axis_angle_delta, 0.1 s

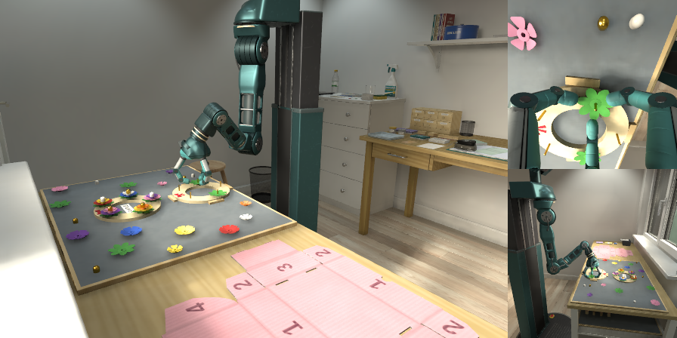R 345 132 26, 0 0 -100, -97 24 0, 46, tips 0 -32 138, 27 16 137, -27 15 137. Base. Camera 661 1282 416, -40 -87 -28, -91 42 0

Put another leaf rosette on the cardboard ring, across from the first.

position: 0.0 0.0 0.0; rotation: 0.11 -0.95 0.29 0.1; gripper: 4.3; thumb: 0.0 0.0 0.0; index: -0.2 -0.1 -0.1; middle: 0.2 -0.1 -0.1
base: 0.0 0.0 0.0
